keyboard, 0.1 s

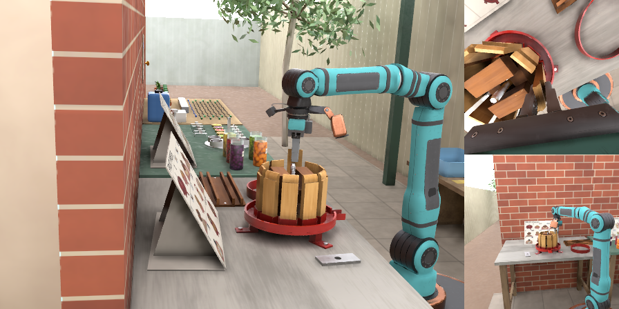R 206 391 1647, 0 100 0, 17 0 99, 15. Camera 594, 1 23 97, 100 -4 0

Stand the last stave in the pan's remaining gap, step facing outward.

> f2 x15
